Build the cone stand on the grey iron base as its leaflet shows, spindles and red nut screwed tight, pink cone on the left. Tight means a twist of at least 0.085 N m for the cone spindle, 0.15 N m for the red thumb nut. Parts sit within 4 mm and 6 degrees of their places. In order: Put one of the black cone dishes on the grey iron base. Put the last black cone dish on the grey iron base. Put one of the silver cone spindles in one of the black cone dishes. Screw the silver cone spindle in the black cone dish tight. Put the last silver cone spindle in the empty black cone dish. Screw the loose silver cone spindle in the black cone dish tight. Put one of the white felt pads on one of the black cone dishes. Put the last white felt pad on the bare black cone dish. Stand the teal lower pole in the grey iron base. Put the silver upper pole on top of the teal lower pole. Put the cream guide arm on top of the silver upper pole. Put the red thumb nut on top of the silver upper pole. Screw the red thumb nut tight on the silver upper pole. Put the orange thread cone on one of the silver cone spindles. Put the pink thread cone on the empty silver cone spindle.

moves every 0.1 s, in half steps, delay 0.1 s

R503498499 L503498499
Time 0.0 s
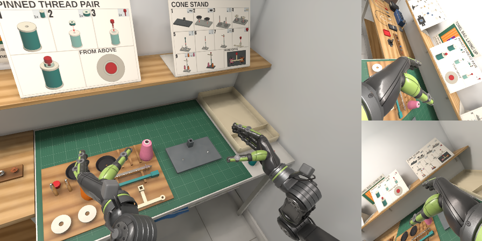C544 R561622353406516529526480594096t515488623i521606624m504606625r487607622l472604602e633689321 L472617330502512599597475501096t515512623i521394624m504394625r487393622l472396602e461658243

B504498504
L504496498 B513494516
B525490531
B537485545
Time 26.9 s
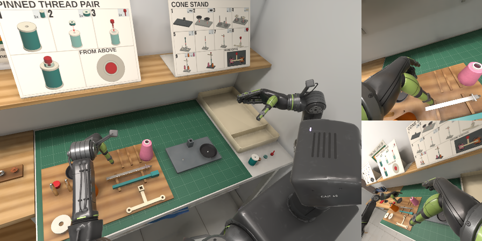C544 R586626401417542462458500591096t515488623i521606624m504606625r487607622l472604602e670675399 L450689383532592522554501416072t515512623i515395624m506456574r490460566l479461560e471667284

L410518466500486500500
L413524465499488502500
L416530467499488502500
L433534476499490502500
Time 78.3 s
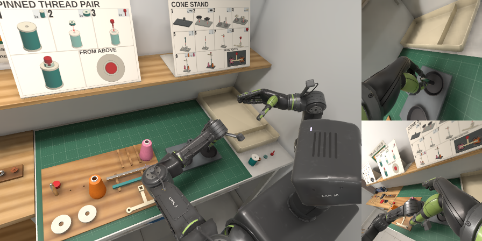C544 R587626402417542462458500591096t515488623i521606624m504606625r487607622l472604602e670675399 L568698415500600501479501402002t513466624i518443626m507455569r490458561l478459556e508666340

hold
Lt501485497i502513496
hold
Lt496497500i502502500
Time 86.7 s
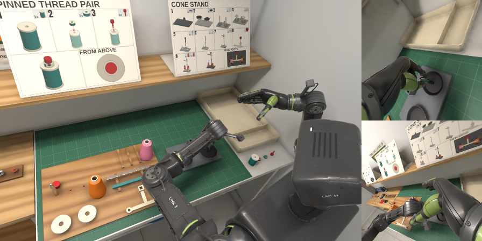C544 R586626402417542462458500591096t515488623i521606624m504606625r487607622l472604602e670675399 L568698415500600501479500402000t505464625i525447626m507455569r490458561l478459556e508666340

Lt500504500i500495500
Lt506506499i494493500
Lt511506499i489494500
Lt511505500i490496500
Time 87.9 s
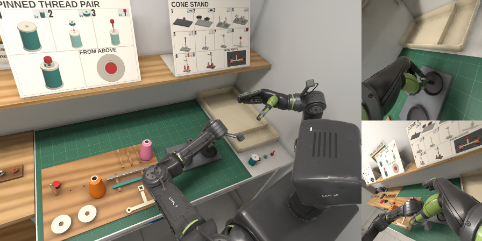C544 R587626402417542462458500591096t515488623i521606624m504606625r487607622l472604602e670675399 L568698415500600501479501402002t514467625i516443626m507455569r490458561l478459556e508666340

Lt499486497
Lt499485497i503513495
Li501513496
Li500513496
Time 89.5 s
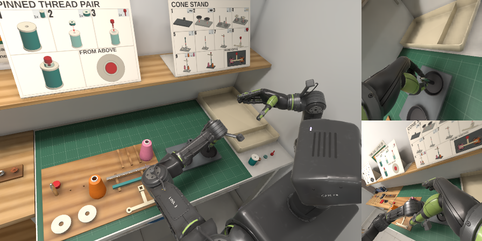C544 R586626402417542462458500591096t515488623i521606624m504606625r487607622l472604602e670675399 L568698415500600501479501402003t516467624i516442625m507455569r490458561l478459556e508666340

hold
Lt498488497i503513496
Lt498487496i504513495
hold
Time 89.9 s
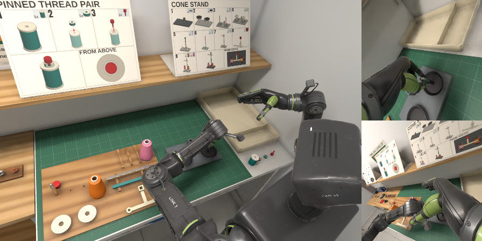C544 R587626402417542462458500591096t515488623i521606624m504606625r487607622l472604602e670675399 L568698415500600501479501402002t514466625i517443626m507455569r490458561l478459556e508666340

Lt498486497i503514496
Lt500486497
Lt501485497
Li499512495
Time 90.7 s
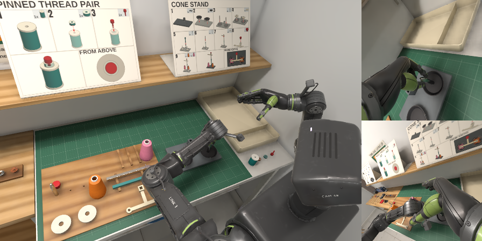C544 R586626402417542462458500591096t515488623i521606624m504606625r487607622l472604602e670675399 L568698415500600501479500402000t503464625i527446626m507455569r490458561l478459556e508666340

Lt508506500i493493500
Lt512506500i490494500
Lt511503500i491498500
Lt506497499i495504499
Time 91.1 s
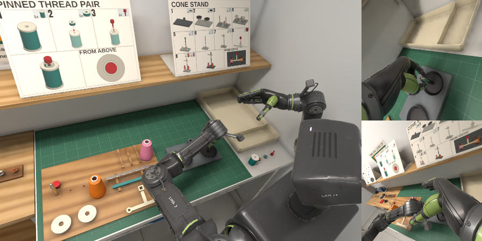C544 R586626402417542462458500591096t515488623i521606624m504606625r487607622l472604602e670675399 L568698415500600501479500402008t512470625i519438626m507455569r490458561l478459556e508666340

Lt502490498i499511498
Lt501486497i502514497
Lt498488497i502513497
Li502513496
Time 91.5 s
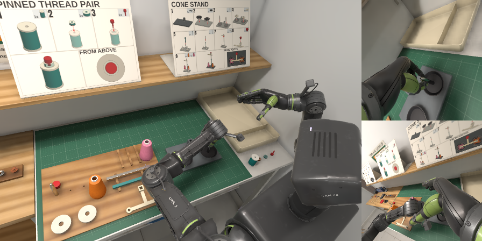C544 R587626402417542462458500591096t515488623i521606624m504606625r487607622l472604602e670675399 L568698415500600501479501402002t516467625i516443626m507455569r490458561l478459556e508666340

Lt498488496
Lt498487496i503513495
Li504513495
Lt498486497
Li502513496
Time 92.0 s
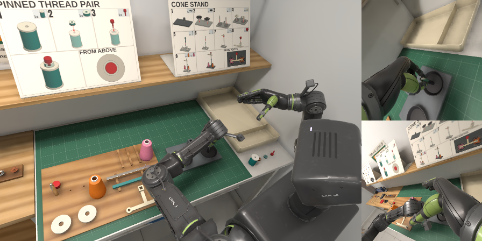C544 R587626402417542462458500591096t515488623i521606624m504606625r487607622l472604602e670675399 L568698415500600501479501402002t514466624i518443626m507455569r490458561l478459556e508666340

Lt500485497i501513496
hold
Lt496497500i503502500
Lt494500500i504499500
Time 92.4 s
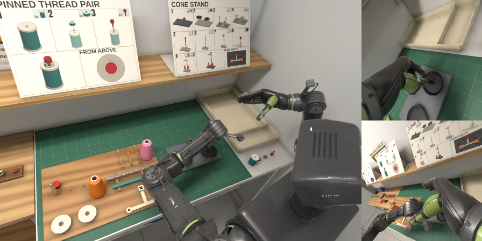C544 R587626401417542462458500591096t515488623i521606624m504606625r487607622l472604602e670675399 L568698415500600501479500402000t508464625i523446626m507455569r490458561l478459556e508666340

Li505498500
Lt499503499i501496499
Lt505506500i495494500
Lt510507500i490494500
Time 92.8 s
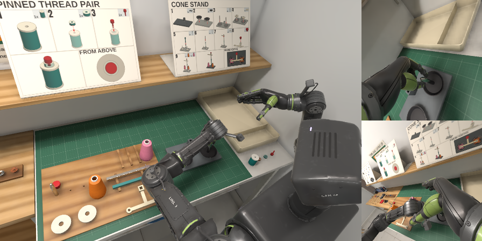C544 R586626402417542462458500591096t515488623i521606624m504606625r487607622l472604602e670675399 L568698415500600501479500402000t503465625i528444626m507455569r490458561l478459556e508666340

Lt511505500i489496500
Lt508500499i494501499
Lt504492498i498508498
Lt502487497i502513497
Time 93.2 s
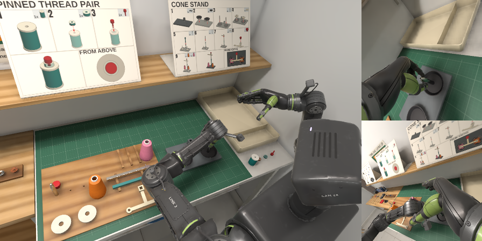C544 R586626402417542462458500591096t515488623i521606624m504606625r487607622l472604602e670675399 L568698415500600501479500402008t515470625i516439626m507455569r490458561l478459556e508666340

Lt498487497i502514497
L499498497
hold
Lt498488497i503513496
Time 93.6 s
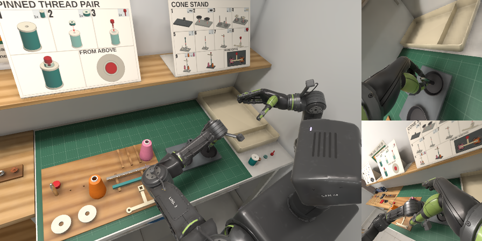C544 R587626402417542462458500591096t515488623i521606624m504606625r487607622l472604602e670675399 L568698415500600501479501402002t515467624i516443626m507455569r490458561l478459556e508666340

Lt498487497
Lt499486497i504513496
Lt500485497
Li502513496
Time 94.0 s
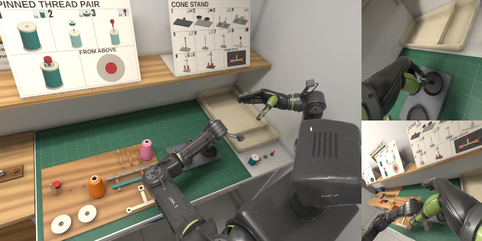C544 R587626402417542462458500591096t515488623i521606624m504606625r487607622l472604602e670675399 L568698415500600501479501402001t512466625i519444626m507455569r490458561l478459556e508666340

hold
Lt496497500i502502500
Lt495499500i503499500
Lt494501500i504498500
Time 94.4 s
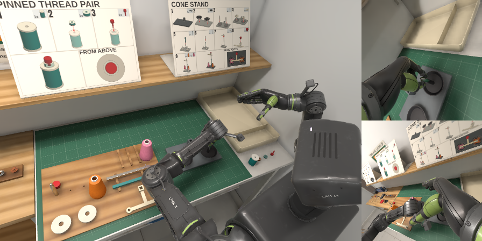C544 R586626402417542462458500591096t515488623i521606624m504606625r487607622l472604602e670675399 L568698415500600501479501402000t508464625i524447626m507455569r490458561l478459556e508666340

Lt497502499i502497499
Lt503505500i498494500
Lt509506500i492493500
Lt512506500i489494500
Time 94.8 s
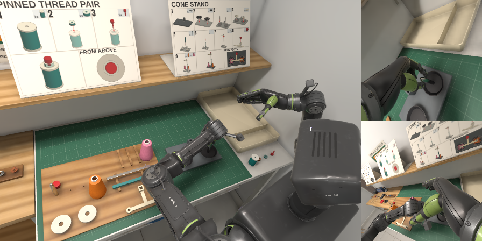C544 R586626402417542462458500591096t515488623i521606624m504606625r487607622l472604602e670675399 L568698415500600501479500402001t503466625i527444626m507455569r490458561l478459556e508666340

Lt509502499i491499499
Lt505495499i496505499
Lt502489498i500512498
Lt501486497i502514497
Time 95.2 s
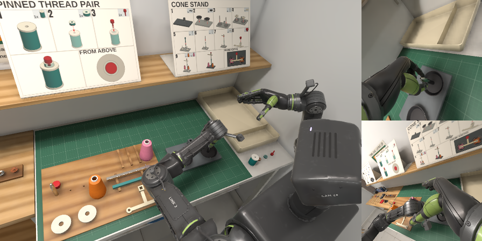C544 R586626402417542462458500591096t515488623i521606624m504606625r487607622l472604602e670675399 L568698415500600501479500402007t515469624i516440625m507455569r490458561l478459556e508666340

Lt498488497i502513496
hold
Lt498488497i503513496
Lt498487497
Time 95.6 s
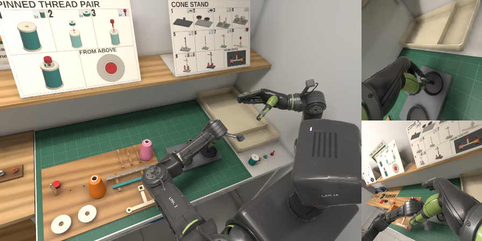C544 R587626402417542462458500591096t515488623i521606624m504606625r487607622l472604602e670675399 L568698415500600501479501402002t515467624i516443626m507455569r490458561l478459556e508666340

Li504513496
Lt499486497
Lt500485497i503514496
hold
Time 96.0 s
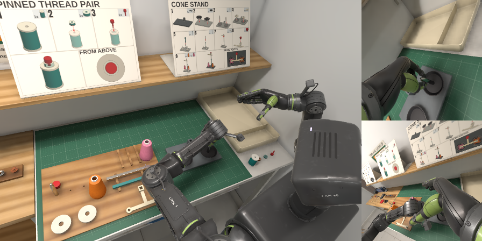C544 R586626402417542462458500591096t515488623i521606624m504606625r487607622l472604602e670675399 L568698415500600501479501402001t511466625i520444626m507455569r490458561l478459556e508666340

Li499513496
Lt497499500i502500500
Lt495501500i504498500
Lt495501500i504497500
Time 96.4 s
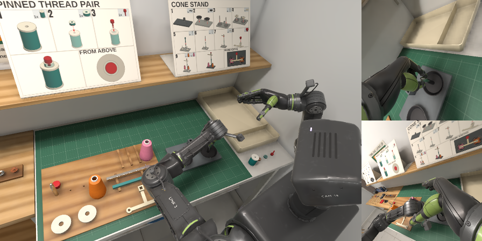C544 R586626402417542462458500591096t515488623i521606624m504606625r487607622l472604602e670675399 L568698415500600501479501402000t507464625i524447626m507455569r490458561l478459556e508666340

Lt500504500i500495500
Lt506506500i494494500
Lt511506500i489494500
Lt511504500i490496500
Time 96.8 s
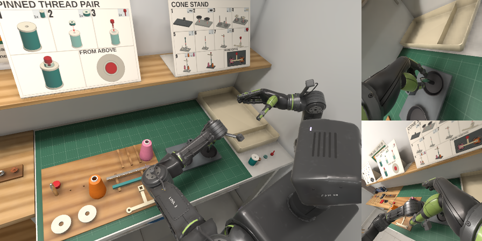C544 R586626402417542462458500591096t515488623i521606624m504606625r487607622l472604602e670675399 L568698415500600501479500402003t505467625i525442626m507455569r490458561l478459556e508666340

Lt507498499i494502499
Lt503491498i499509498
Lt502486497i502514497
Lt498488497i502513497
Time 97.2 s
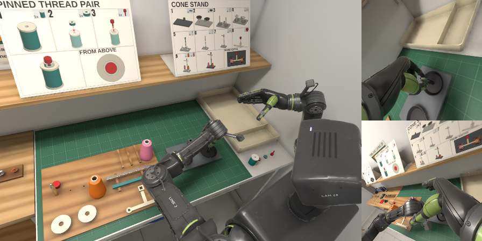C544 R586626402417542462458500591096t515488623i521606624m504606625r487607622l472604602e670675399 L568698415500600501479500402004t516468624i516441625m507455569r490458561l478459556e508666340

Li502513496
Lt498488497
Li503513495
Lt499487496i504513495
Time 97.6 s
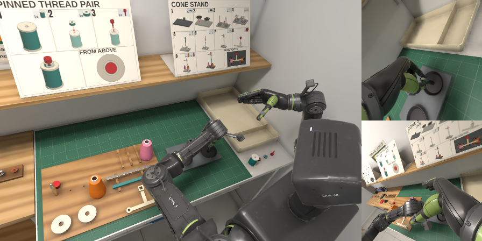C544 R587626402417542462458500591096t515488623i521606624m504606625r487607622l472604602e670675399 L568698415500600501479501402002t514467625i516443626m507455569r490458561l478459556e508666340

Lt499486497i504513496
Lt499485497
Li501513496
hold
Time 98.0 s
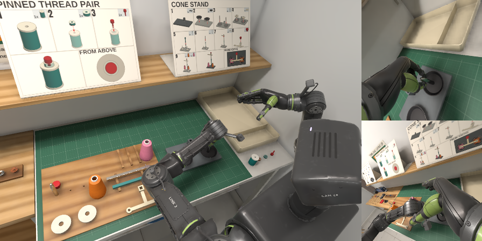C544 R586626402417542462458500591096t515488623i521606624m504606625r487607622l472604602e670675399 L568698415500600501479501402000t510465625i522445626m507455569r490458561l478459556e508666340

Lt496497499i502502499
Lt495500500i503499500
Lt495501500i504497500
Lt499503500i502496500
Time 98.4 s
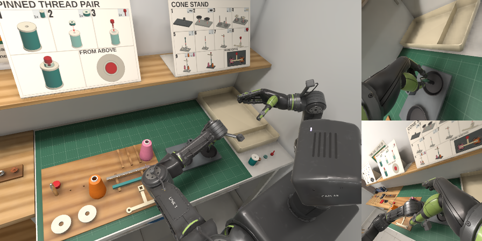C544 R587626402417542462458500591096t515488623i521606624m504606625r487607622l472604602e670675399 L568698415500600501479500402000t505464625i525446626m507455569r490458561l478459556e508666340

Lt504505500i496494500
Lt510507500i491494500
Lt512505500i489495500
Lt509501500i493500500
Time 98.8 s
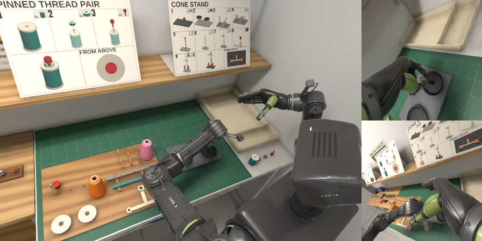C544 R586626402417542462458500591096t515488623i521606624m504606625r487607622l472604602e670675399 L568698415500600501479500402005t508468625i523440626m507455569r490458561l478459556e508666340

Lt504494499i497507499
Lt502488497i501513497
Lt501486497i502514497
Lt498488497i502513496
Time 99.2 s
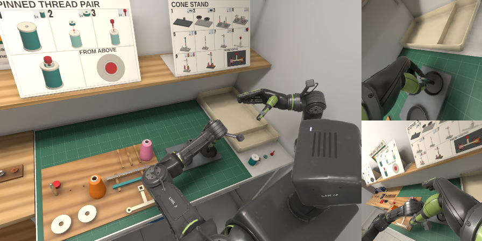C544 R586626402417542462458500591096t515488623i521606624m504606625r487607622l472604602e670675399 L568698415500600501479501402003t516467624i516442626m507455569r490458561l478459556e508666340

hold
Lt498488496i503513495
Lt498487496
Lt498486497i504513496
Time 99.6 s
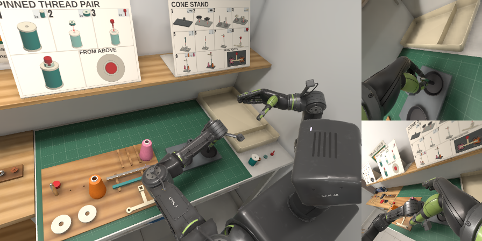C544 R587626402417542462458500591096t515488623i521606624m504606625r487607622l472604602e670675399 L568698415500600501479501402002t515467625i516443626m507455569r490458561l478459556e508666340

Lt498486497
Lt500485497i502513496
Li500513496
Lt502486497i499513496
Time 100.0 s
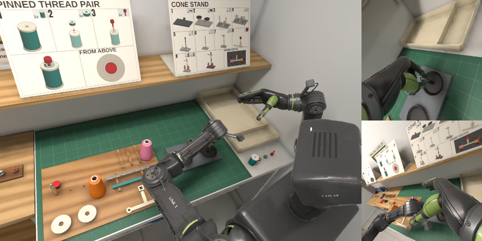C544 R586626401417542462458500591096t515488623i521606624m504606625r487607622l472604602e670675399 L568698415500600501479501402000t510465625i522445626m507455569r490458561l478459556e508666340

Lt495498500i503501500
Lt494500499i505498499
L498500499t495501499i504497499
Lt501504500i499494500
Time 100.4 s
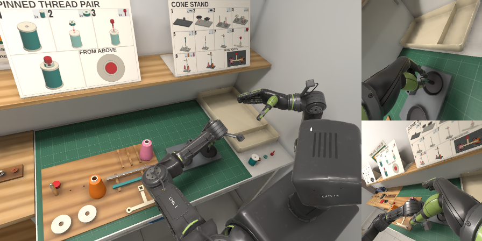C544 R587626402417542462458500591096t515488623i521606624m504606625r487607622l472604602e670675399 L568698415500600501479500402000t505464625i526447626m507455569r490458561l478459556e508666340

Lt507507500i493493500
Lt512506500i489494500
Lt511503500i491498500
Lt506497499i495504499
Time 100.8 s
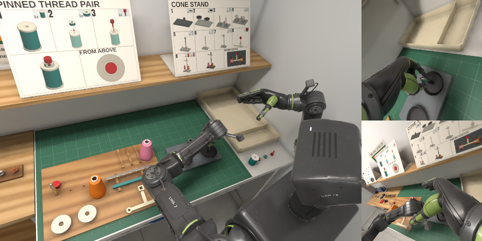C544 R586626402417542462458500591096t515488623i521606624m504606625r487607622l472604602e670675399 L568698415500600501479500402007t510469625i521439625m507455569r490458561l478459556e508666340

Lt503490498i500511498
Lt501486497i502514497
Lt498488497i502513497
hold
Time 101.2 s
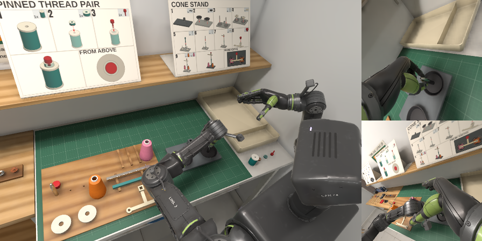C544 R586626402417542462458500591096t515488623i521606624m504606625r487607622l472604602e670675399 L568698415500600501479501402003t516467624i516443626m507455569r490458561l478459556e508666340

Lt497488497i502512496
Lt498487497i503513496
Lt498486497i504513496
Lt498486497
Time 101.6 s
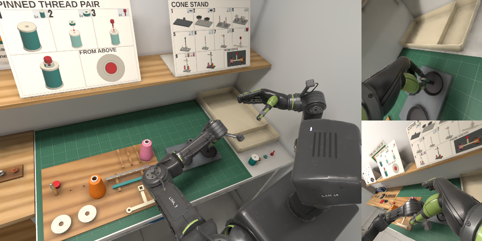C544 R587626402417542462458500591096t515488623i521606624m504606625r487607622l472604602e670675399 L568698415500600501479501402002t514467625i517443626m507455569r490458561l478459556e508666340

Lt498485497
Li501514496
hold
Lt493497499i503503499
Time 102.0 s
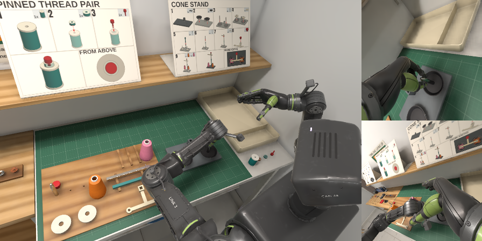C544 R587626401417542462458500591096t515488623i521606624m504606625r487607622l472604602e670675399 L568698415500600501479501402001t512465626i522444627m507455569r490458561l478459556e508666340

Lt491499499i504498500
Lt492500499i505496500
Lt498502499i502495500
L499496497t505506500i495494500
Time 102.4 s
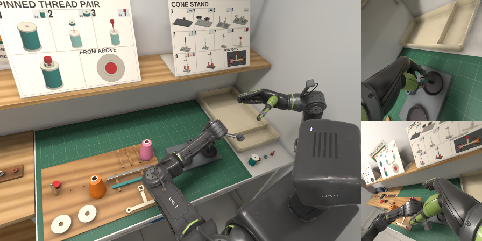C544 R586626402417542462458500591096t515488623i521606624m504606625r487607622l472604602e670675399 L568698415500600500479500402000t503464625i527446626m507455569r490458561l478459556e508666340

Lt510507500i490494500
Lt511505500i489495500
Lt508499499i493501499
Lt504492498i498508498
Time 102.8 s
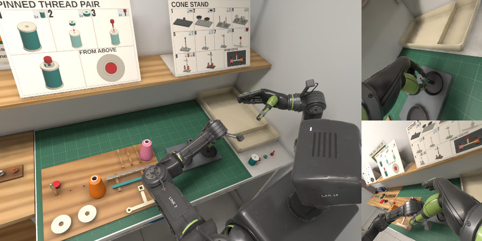C544 R587626402417542462458500591096t515488623i521606624m504606625r487607622l472604602e670675399 L568698415500600501479500402009t512471625i518439626m507455569r490458561l478459556e508666340

Lt502487497i502514497
Lt498487497i502514497
hold
Li502512496
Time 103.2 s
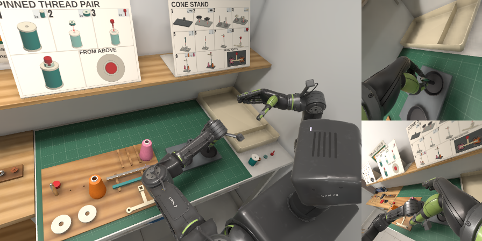C544 R586626402417542462458500591096t515488623i521606624m504606625r487607622l472604602e670675399 L568698415500600501479501402003t516467624i516443626m507455569r490458561l478459556e508666340

Lt498487497i503512496
Li504513496
Lt498486497
Lt498485497i503513496
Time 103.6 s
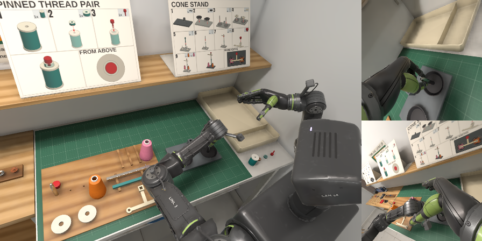C544 R586626402417542462458500591096t515488623i521606624m504606625r487607622l472604602e670675399 L568698415500600501479501402002t514467625i518443626m507455569r490458561l478459556e508666340

Li501514495
hold
Lt501489498i500509497
Lt498492498i501506498
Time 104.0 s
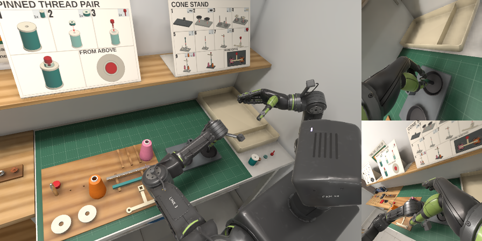C544 R587626401417542462458500591096t515488623i521606624m504606625r487607622l472604602e670675399 L568698415500600501479500402000t512465625i523447626m507455569r490458561l478459556e508666340

Lt492497499i503500500
Lt490500499i505496501
L497500501t492501499i502494501
Lt501505499i497493500
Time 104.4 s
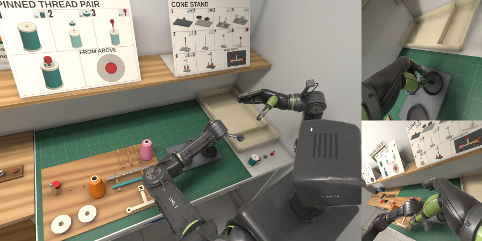C544 R587626402417542462458500591096t515488623i521606624m504606625r487607622l472604602e670675399 L568698415500600500479500402000t506465625i526447626m507455569r490458561l478459556e508666340

Lt508506500i492493500
Lt511506500i490495500
Lt499499500i501500500
Lt502499500i498498500m500501503r500500502l500501501
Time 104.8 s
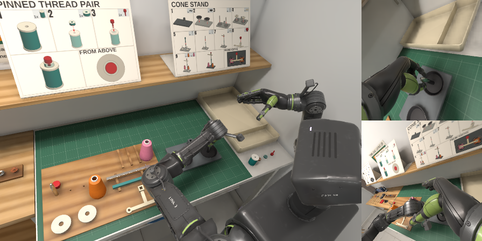C544 R586626402417542462458500591096t515488623i521606624m504606625r487607622l472604602e670675399 L568698415500600501479500402008t511470625i520439626m507455569r490458561l478459556e508666340

Lt504499499i497498499m500501505l500500502
Lt506501500l501502503
Lt503501500i497498500r500500502l501500501
Lt500504501i498495501m499500503r500501501
